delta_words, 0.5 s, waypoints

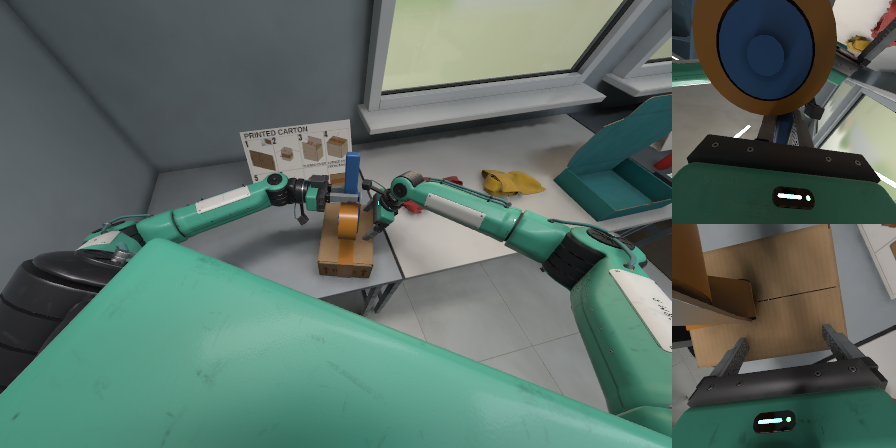R 106 637 432, -43 90 4, 9 0 100, 110. L 48 459 402, 100 -1 -9, 9 24 97, 22. Base. Camera 1566, 0 83 56, 100 0 0

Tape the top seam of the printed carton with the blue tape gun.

R right 1 down 7 tipaway 0 open 1 L right 12 down 20 away 139 tipnear 19 tipleft 2 close 22 B500500500
